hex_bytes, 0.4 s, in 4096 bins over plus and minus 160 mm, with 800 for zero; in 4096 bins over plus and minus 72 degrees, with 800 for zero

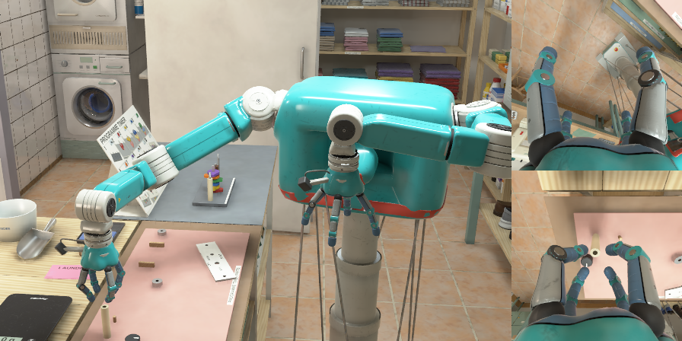R -343 777 1267, -1 100 -1, 77 1 64, 38, tips 0 -26 123, 26 0 123, 0 25 123, -26 0 123. L 174 572 1194, 0 100 0, -94 0 33, 126, tips 0 73 123, 73 0 123, 0 -73 123, -73 0 123. Base. Camera 902, 0 35 93, 100 0 0

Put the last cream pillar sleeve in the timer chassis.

7FB7F37FA800800800B34800800800800800800800800800800800800800800800800800800000800800800800800800800800800800800800800800800
